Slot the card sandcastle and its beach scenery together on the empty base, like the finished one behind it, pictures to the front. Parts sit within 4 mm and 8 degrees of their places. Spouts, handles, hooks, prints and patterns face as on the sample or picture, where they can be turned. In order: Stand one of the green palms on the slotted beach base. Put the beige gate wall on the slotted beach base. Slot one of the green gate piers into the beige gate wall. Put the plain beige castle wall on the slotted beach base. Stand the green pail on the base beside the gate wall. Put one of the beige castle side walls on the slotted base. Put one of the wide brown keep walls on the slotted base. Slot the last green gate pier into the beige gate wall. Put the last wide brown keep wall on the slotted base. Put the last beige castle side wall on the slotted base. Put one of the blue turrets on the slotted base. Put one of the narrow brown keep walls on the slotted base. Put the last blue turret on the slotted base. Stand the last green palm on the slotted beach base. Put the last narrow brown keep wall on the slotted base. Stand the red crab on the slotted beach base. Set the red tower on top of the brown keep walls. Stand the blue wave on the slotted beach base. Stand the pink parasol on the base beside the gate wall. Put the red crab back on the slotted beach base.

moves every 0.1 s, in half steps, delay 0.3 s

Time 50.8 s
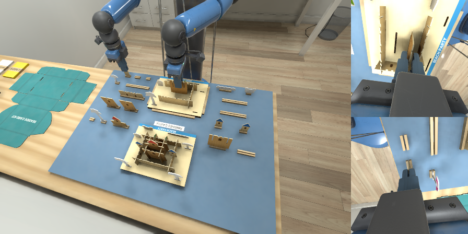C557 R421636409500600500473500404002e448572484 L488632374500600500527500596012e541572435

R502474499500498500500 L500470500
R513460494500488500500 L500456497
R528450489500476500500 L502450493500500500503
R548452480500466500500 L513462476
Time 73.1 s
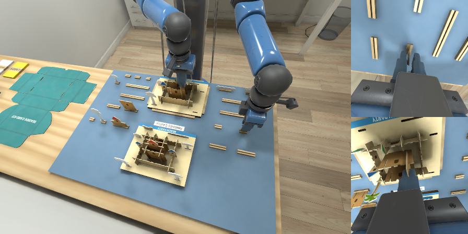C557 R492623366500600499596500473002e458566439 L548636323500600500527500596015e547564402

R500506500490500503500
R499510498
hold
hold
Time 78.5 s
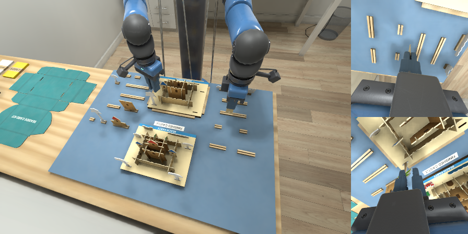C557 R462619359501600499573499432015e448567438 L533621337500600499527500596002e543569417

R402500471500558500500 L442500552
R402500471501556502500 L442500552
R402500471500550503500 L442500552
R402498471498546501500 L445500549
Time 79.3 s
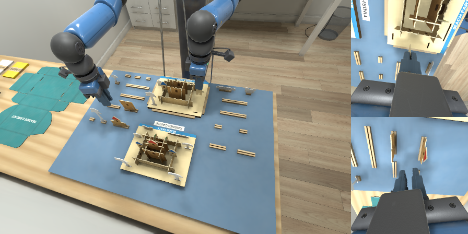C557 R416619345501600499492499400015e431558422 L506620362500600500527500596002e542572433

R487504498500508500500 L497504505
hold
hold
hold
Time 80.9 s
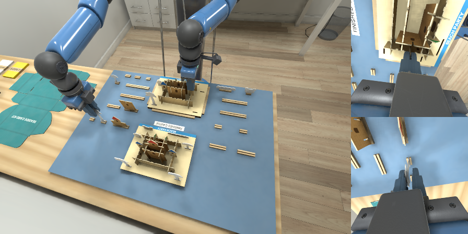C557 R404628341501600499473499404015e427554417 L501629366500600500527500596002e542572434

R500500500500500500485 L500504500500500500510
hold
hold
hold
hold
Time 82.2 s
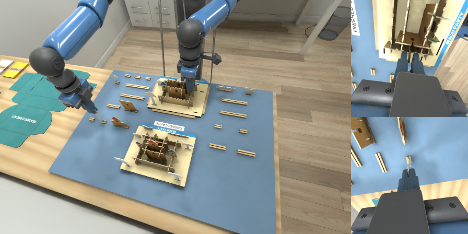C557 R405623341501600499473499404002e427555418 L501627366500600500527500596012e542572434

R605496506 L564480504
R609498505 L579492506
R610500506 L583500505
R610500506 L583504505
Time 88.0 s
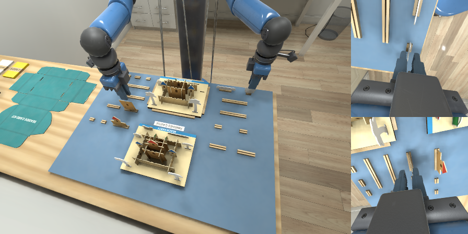C557 R434624355501600499473499404015e440566436 L564635370500600500527500596015e545573447

hold
R500500500
R499506498
R497512497
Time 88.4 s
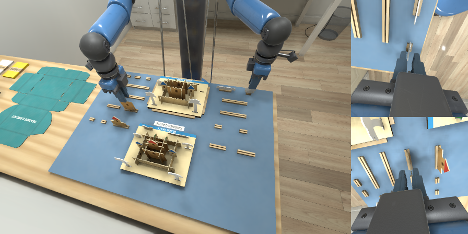C557 R433626355500600499473499404015e440566436 L564635370500600500527500596015e545573447

R497520497
R500528500
R501528502
R501522502
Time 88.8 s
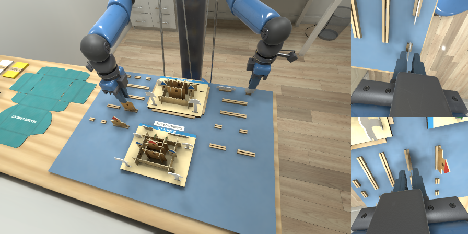C557 R433628355500600499473499404015e440566435 L564635370500600500527500596015e545573447

R501512502
R501504502
hold
hold
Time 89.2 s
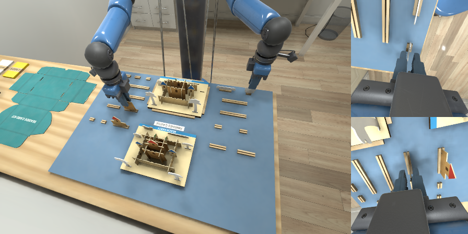C557 R433633355500600499473499404015e440566435 L564635370500600500527500596015e545573447

hold
R500500500500500500485
hold
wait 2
R499498498500500500500
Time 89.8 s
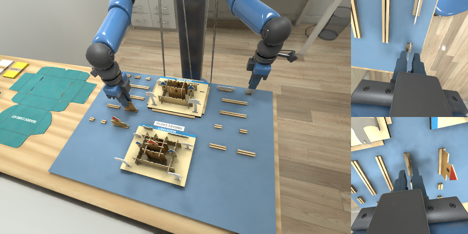C557 R433634355500600499473499404015e440566435 L564635370500600500527500596015e545573447

hold
R499492498
R500476500
R504458505498492501500
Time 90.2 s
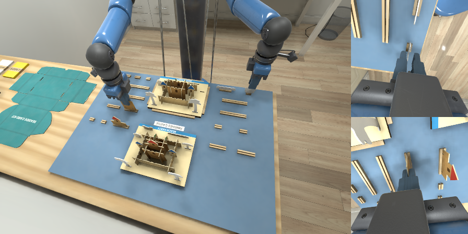C557 R433633355500600499473499404002e440566435 L564635370500600500527500596015e545573447

R510440512498476501500
R522434526500464500500
R534438537500456500500
R546446545500448500500
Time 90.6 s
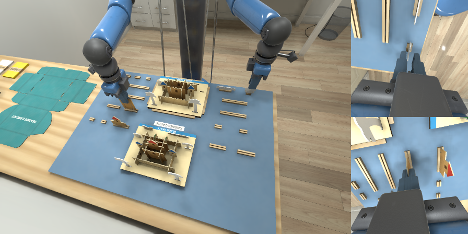C557 R434627356500600499478499402001e440566437 L564635370500600500527500596015e545573447

R554456548501442502500
R561464548501436502500
R568472542502432499500
R574478532502430499500
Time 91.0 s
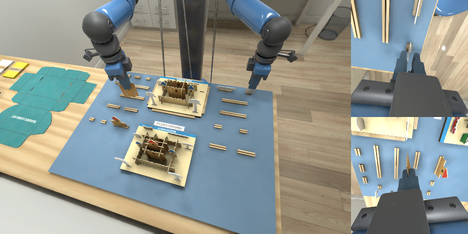C557 R440615363500600498509498400001e442569443 L564635370500600500527500596015e545573447

R581484521500430500500
R583490511500436500500
R585496501500440500500
R579502494500446500500
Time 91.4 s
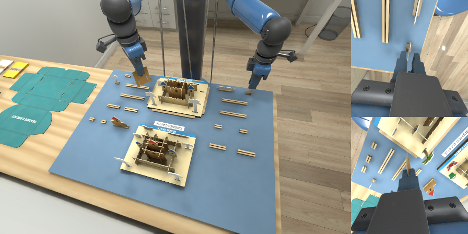C557 R457607372500600499562499422001e446570449 L564635370500600500527500596015e545573447

R566508491500452500500
R546512492502462499500
R526514496502474499500
R510512499500484500500
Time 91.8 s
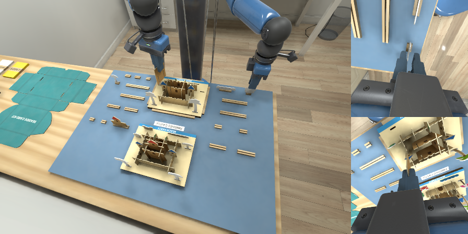C557 R475607372500600499590500456001e451569446 L564635370500600500527500596015e545573447

hold
hold
hold
hold
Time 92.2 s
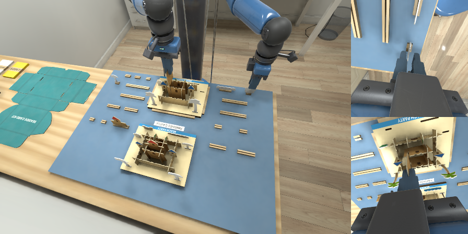C557 R480610372500600499596500473001e452569445 L564635370500600500527500596015e545573447

hold
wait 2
R497500500
hold
hold
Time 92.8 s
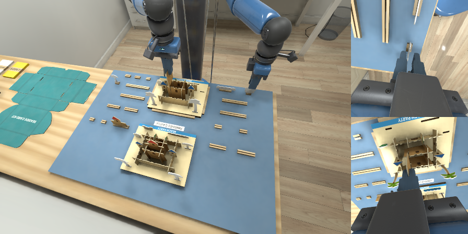C557 R480610372500600499596500473001e452569445 L564635370500600500527500596015e545573447

hold
R503502500 L499510498
R504506499 L499520498
R503508500 L500526500
R500512500 L500526500
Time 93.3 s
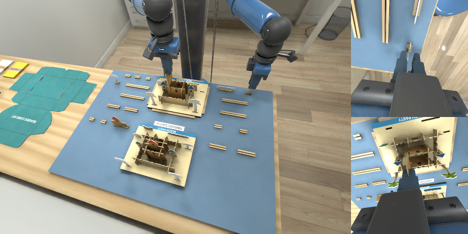C557 R480610371500600499596500473001e452569445 L564635370500600500527500596015e545573447

R500522500 L500522500
R500530500 L500516500
R500536500 L500508500
R501538502
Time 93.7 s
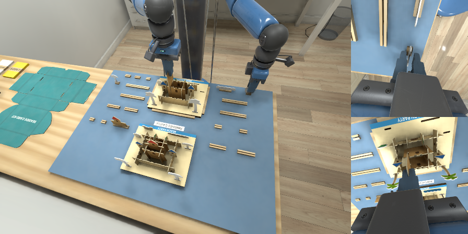C557 R481612371500600499596500473001e452569445 L564641369500600500527500596015e545573447

R501538502
R500538500
R498538501 L500500500
R500542500
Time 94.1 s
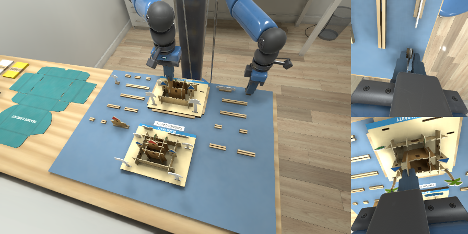C557 R481620371500600499596500473001e452569446 L564642369500600500527500596015e545573446

R500540500
R500534500
R500522500
hold
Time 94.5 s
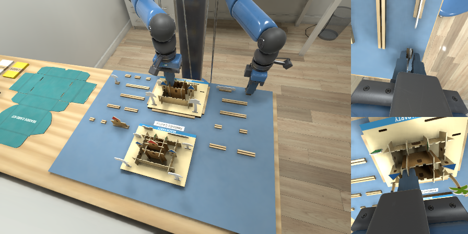C557 R481627371500600500596500473001e452569446 L564642370500600500527500596015e545573446

hold
hold
hold
hold
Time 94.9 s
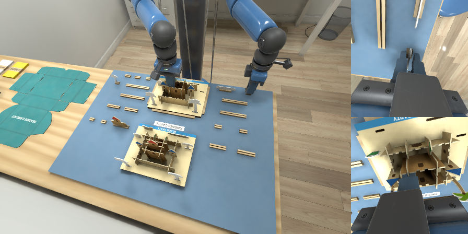C557 R481630371500600499596500473001e452569446 L564642370500600500527500596015e545573446

L500500497
hold
L499500498
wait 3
R498506501499500498511 L502500499500500500485
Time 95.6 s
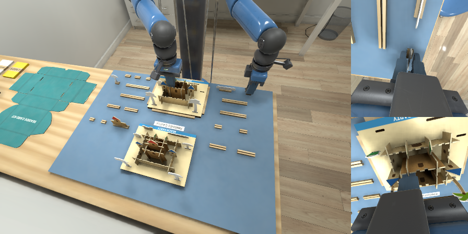C557 R481630371500600499596500473001e452569446 L564642369500600500527500596015e545573446

hold
hold
hold
hold
L499500498
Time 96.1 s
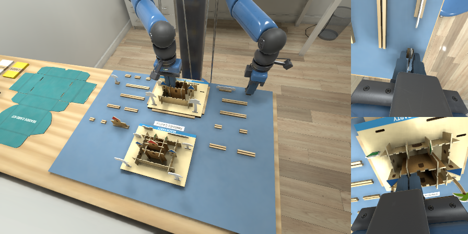C557 R480631372500600499596499473012e452569447 L564643369500600500527500596002e545573446

R502492499 L499492498
R502480499 L499476498
R500460500 L494466500
R498440501 L487462503
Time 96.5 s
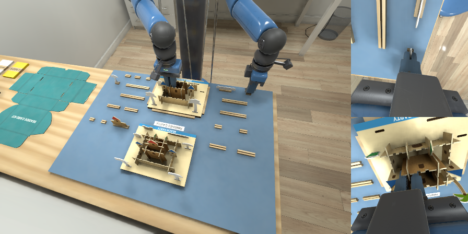C557 R480631372500600499596499473012e452569447 L564642369500600500527500596002e545573446

R497438500501502502503 L465470511
R490454495501508502500 L436482520
R474470485500518500500 L416492527
R454484471500530500500 L406498528
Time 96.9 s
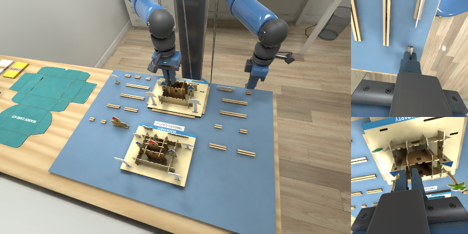C557 R480621371500600499596499473012e451569447 L562635370500600500527500596002e545573448

R438492461502542499500 L401500529
R430496455502548499500 L398500529
R427500452500552500500 L400502530
R426500450498558501500 L401500529
